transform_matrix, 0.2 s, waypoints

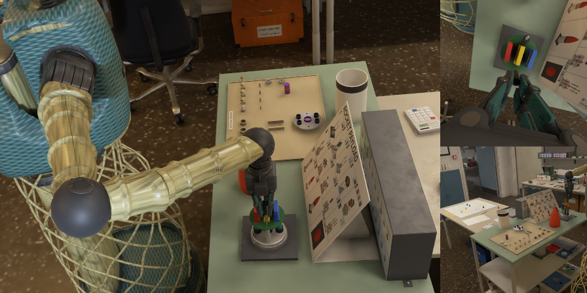R 536 -490 214, 0 -1 -100, 98 -20 0, 13. Base. Camera 419 -1478 1349, 2 74 -67, 98 -14 -13
matrix: 0.201 0.980 -0.003 0.536 0.980 -0.201 -0.008 -0.490 -0.008 -0.001 -1.000 0.214; gripper: 0.013
base: 0.000 0.000 0.000

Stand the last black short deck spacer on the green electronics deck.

matrix: 0.202 0.979 -0.002 0.537 0.979 -0.202 -0.006 -0.491 -0.006 -0.001 -1.000 0.188; gripper: 0.000
